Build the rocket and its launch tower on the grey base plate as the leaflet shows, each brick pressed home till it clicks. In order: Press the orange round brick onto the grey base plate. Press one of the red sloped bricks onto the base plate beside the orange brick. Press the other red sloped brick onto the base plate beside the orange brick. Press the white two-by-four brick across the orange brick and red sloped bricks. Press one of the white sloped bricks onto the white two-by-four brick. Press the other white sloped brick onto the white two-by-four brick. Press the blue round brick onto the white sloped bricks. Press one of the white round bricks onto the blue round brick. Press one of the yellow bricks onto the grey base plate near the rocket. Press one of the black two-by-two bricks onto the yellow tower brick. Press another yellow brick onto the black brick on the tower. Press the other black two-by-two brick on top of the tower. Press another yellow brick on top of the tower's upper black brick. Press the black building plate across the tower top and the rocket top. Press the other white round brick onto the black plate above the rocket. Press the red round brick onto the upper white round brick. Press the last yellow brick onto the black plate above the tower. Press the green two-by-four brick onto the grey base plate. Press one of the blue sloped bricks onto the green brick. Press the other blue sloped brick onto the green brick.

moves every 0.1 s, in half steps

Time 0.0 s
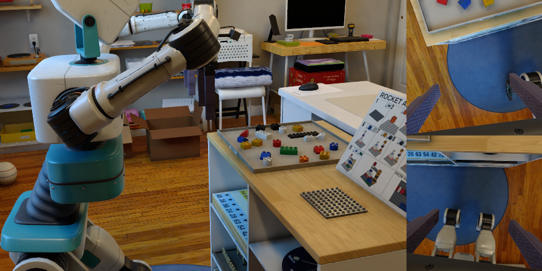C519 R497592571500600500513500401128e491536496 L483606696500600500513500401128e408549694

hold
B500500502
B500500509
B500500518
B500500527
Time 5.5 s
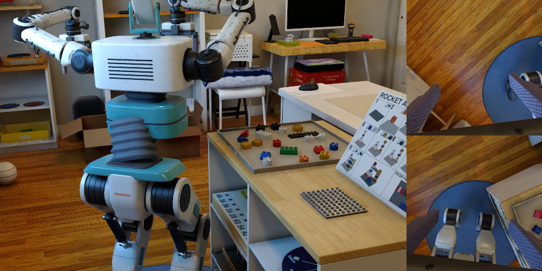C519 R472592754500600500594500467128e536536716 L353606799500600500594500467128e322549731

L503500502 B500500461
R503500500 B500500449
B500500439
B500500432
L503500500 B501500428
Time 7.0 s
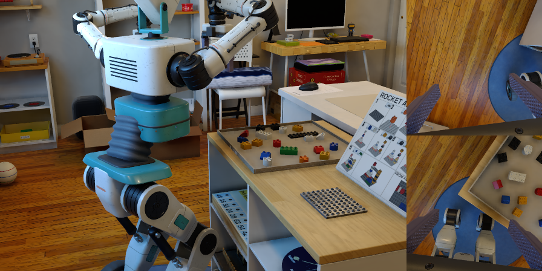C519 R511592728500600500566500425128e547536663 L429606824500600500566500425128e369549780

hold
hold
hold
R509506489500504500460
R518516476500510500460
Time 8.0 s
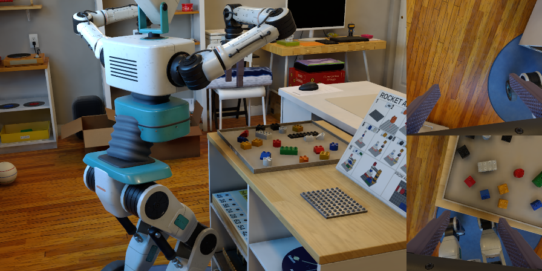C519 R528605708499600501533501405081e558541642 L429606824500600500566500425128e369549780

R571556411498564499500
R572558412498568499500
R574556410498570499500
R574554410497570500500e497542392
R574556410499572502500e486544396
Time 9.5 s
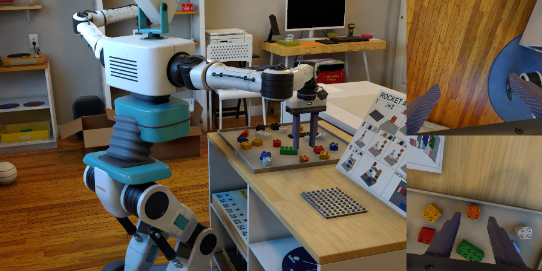C519 R581646643499600500404499473050e546575576 L429606824500600500566500425128e369549780

R513508487
R504502495
hold
hold
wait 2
R500500503
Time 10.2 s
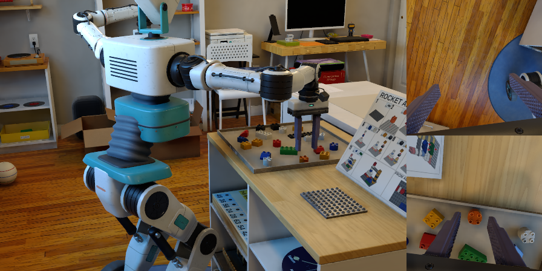C519 R583647641500600500403500476050e545576576 L429606824500600500566500425128e369549780

hold
hold
hold
R496516505
R494532508
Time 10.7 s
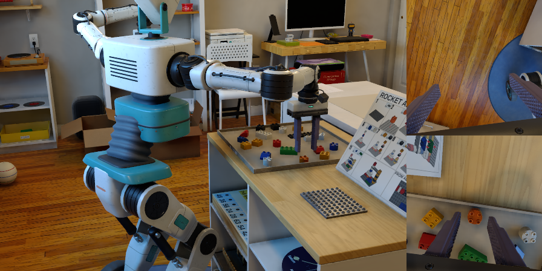C519 R582650642500600500403500476050e546575576 L429606824500600500566500425128e369549780

R494540508
R496542505499500502500
R499534502
R500524500
R500512500
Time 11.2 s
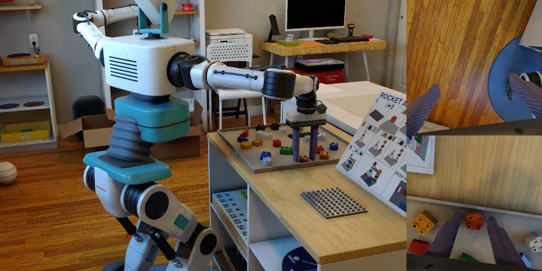C519 R582659643499600500403499476050e548575578 L429606824500600500566500425128e369549780

R500504500
hold
R500500500500500500460
R500500500500500500460
R500500500500500500460
hold
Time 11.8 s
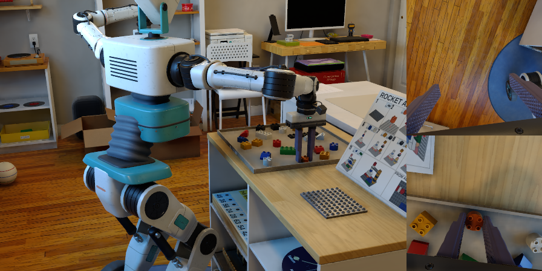C519 R582659643499600500403499476031e548576578 L429606824500600500566500425128e369549780

R500500500500500500469
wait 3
R500484500
R501466498
R502448491
R501440478
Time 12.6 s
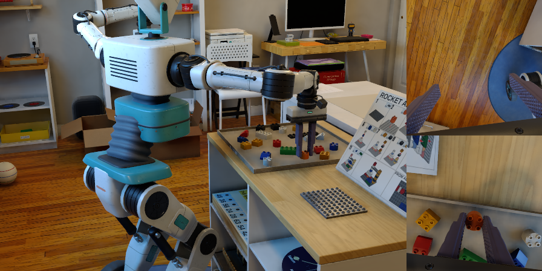C519 R582652642500600500403500476030e546576577 L429606824500600500566500425128e369549780

R504448445
R508464410e444532452
R512482386e432544448
R512496376e431544455
R513504371497498500500e435536463
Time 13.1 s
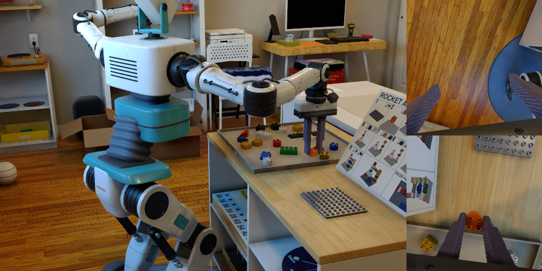C519 R584644618500600501403500476030e531584565 L429606824500600500566500425128e369549780

R512506369e437534470
R512506369e450524480
R514508373e455518483
R513516387e469510488
R509524409e476506492
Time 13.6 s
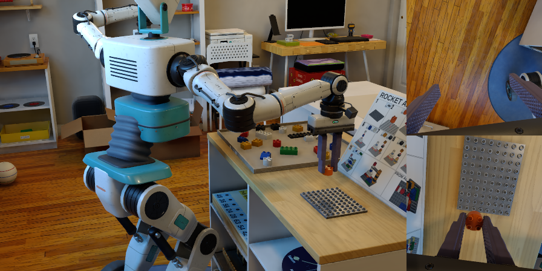C519 R588646584499600501403499475030e518591559 L429606824500600500566500425128e369549780

R507528442497498500500e488502496
R503530470e494502498
R503518487
hold
hold
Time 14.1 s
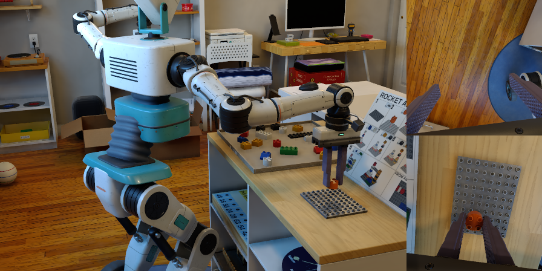C519 R589651575499600499403499474030e516591558 L429606824500600500566500425128e369549780

hold
R500512503
R500524503
R500528500
R500522500
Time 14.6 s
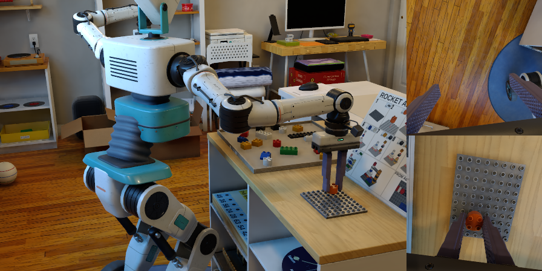C519 R589656576499600499403499474030e516591558 L429606824500600500566500425128e369549780

R500514500
R500508500
R500506500
R500508500
R500512500
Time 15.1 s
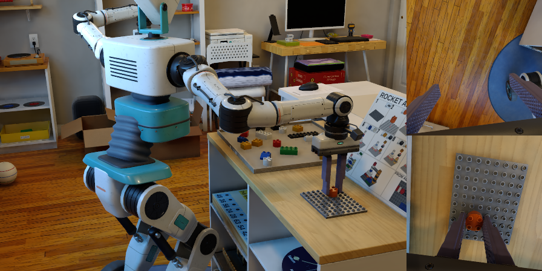C519 R589658576499600500403499474030e516591558 L429606824500600500566500425128e369549780

R498518499e499508502
R498522499
R498520499
hold
hold
R498520499
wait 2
R498512499
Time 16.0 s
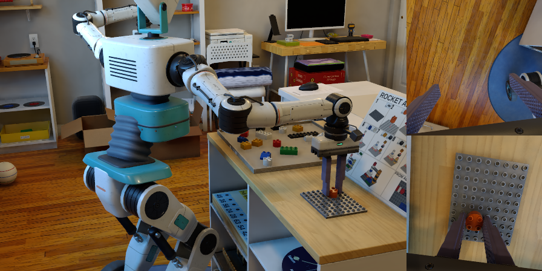C519 R589659576500600499403499474030e516592559 L429606825500600500566500425128e369549780

R498504499500500500520
R498502499
hold
hold
R500500500
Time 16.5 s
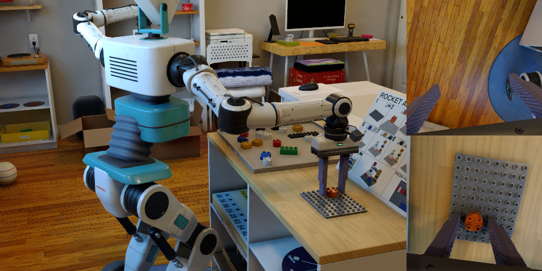C519 R588659576500600499403499474050e516592558 L429606824500600500566500425128e369549780

hold
R502496501
R500484500
R500468500
R498450509500498500500e504498501
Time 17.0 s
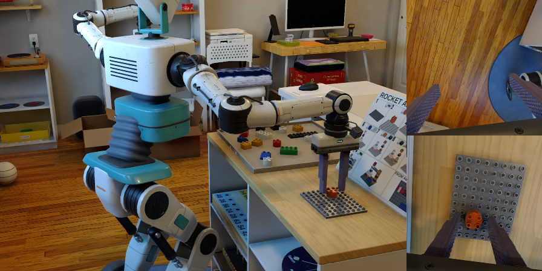C519 R588655575500600499403499474050e516591558 L429606824500600500566500425128e369549780

R493438522500496500500
R481444554500492500500e504482498
R469460587500486500500
R462478609502482501500
R458490621502480501500
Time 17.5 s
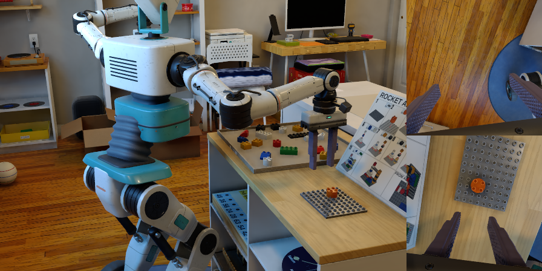C519 R582643593500600499406500465050e517588558 L429606824500600500566500425128e369549780

R457498626502476501500e535494514
R457500626502474501500e545492520
R457500626502474501500e558480527
R456500627502474501500e569472535
R456500627502474501500
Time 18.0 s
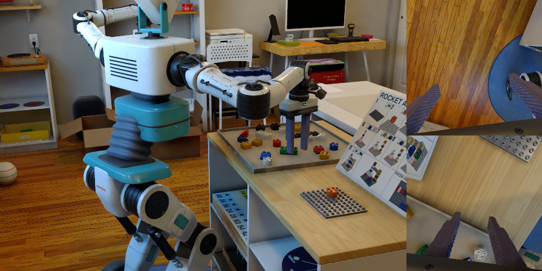C519 R571642623500600499416499446050e531583564 L429606824500600500566500425128e369548780

R456500627503472502500
R457498626503472502500
R457498626503472500500
R456500627503472500500
R456500627502472501500
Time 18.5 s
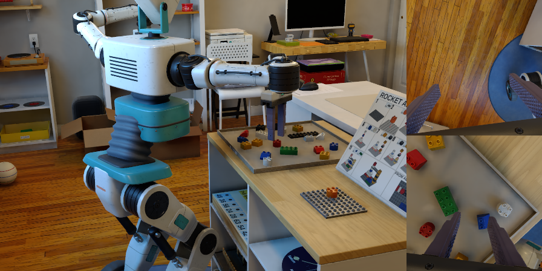C519 R558642661501600499435500424050e554570586 L429606824500600500566500425128e369548780

R457498628502472501500e563458631
R457498628503474500500e548462635
R457500628504476501500e533470638
R457500628503476502500
R458500627503478500500
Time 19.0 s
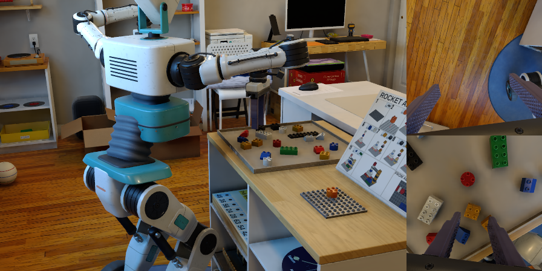C519 R547642691500600499453499412050e566561624 L429606824500600500566500425128e369548780

R460502625503480500500
R463510610503482500500
R471518591503486500500e485506589
R483524562503492500500e487508560
R493528532503494500500e493514532
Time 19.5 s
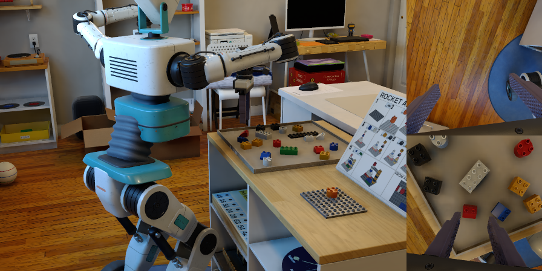C519 R536645720500600499468499405050e563562652 L429606824500600500566500425128e369549780

R499520512e498508509
R500506503
hold
hold
R502516501
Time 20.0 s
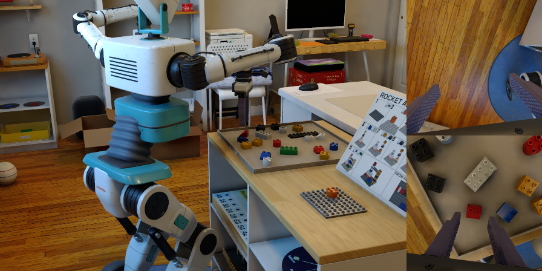C519 R536648722500600500470500405050e563563653 L429606824500600500566500425128e369549780

R503532502
R504542501
R503542500
R500534500
R502524501
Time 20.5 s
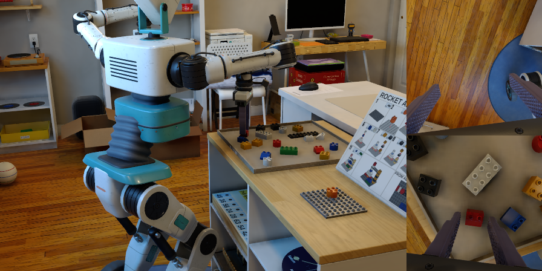C519 R537657722500600500470500405050e563568655 L429606824500600500566500425128e369549780

R500512500
hold
hold
R502500501500500500460
R500500500500500500460
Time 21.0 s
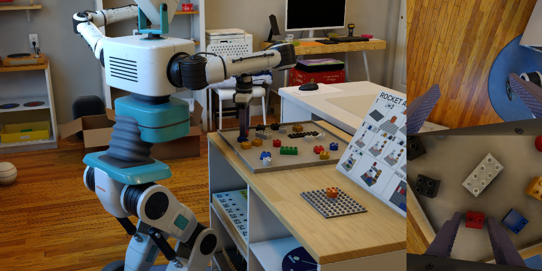C519 R537659722500600500469500405050e563569655 L429606824500600500566500425128e369549780

R500500500500500500460
hold
R500500500500500500469
hold
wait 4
R500484500
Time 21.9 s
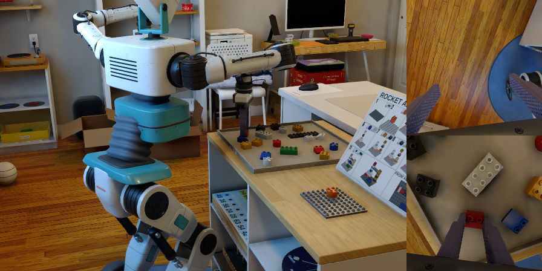C519 R537659722500600500469500405031e563569655 L429606824500600500566500425128e369549780

R501468498
R502450494500502500500
R506442482499506502500
R517446455499510502500
R528460423500512500500
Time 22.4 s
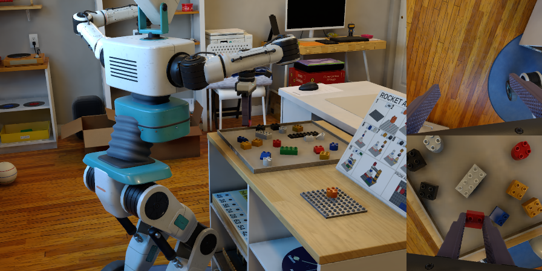C519 R540645715500600501465501407031e564563648 L429606824500600500566500425128e369549780

R536478397500516500500e513484391
R540490385497520500500
R541498380497524500500
R541502380497526500500
R541502380497526500500
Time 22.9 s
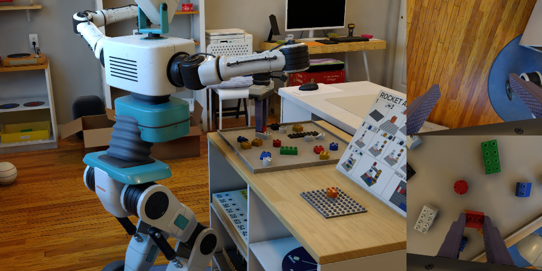C519 R551643684500600501446501416031e565563614 L429606824500600500566500425128e369549780

R544502380497526500500
R544502380498526499500
R542504379498528499500
R542504379497528500500
R544502380497528500500
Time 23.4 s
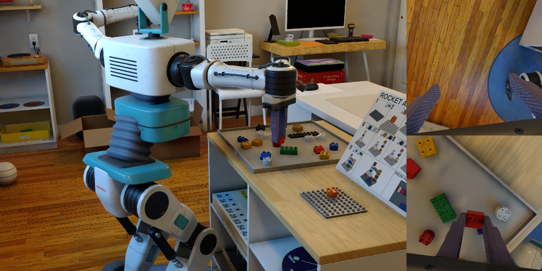C519 R562644651500600501426500432031e549574580 L429606824500600500566500425128e369549780

R544500380497528498500
R544502380498528499500e415544433
R545502378497528500500e425544450
R545502378497528500500e430536459
R545502378497526498500e441528472
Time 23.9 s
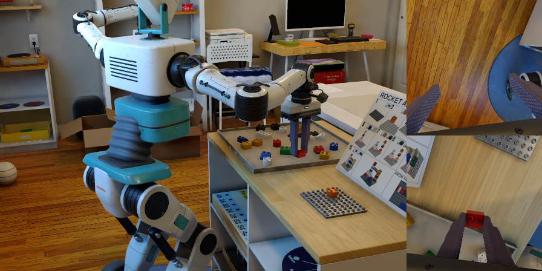C519 R574644619500600501411500454031e527585562 L429606824500600500566500425128e369549780

R542502379497524498500e449520478
R544502380497522500500e459514484
R543506382497520500500e470512490
R538514398498516499500
R532520419498512499500
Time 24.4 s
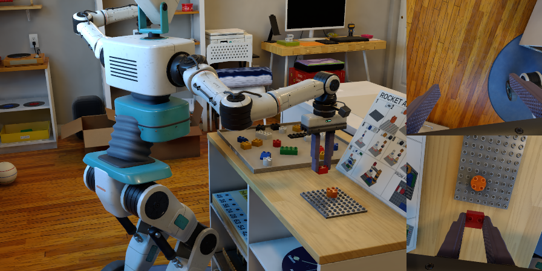C519 R584646589500600501404500471031e517589558 L429606824500600500566500425128e369549780

R520524447497510498500
R511526473
R504516491498502499500
hold
R502500501
hold
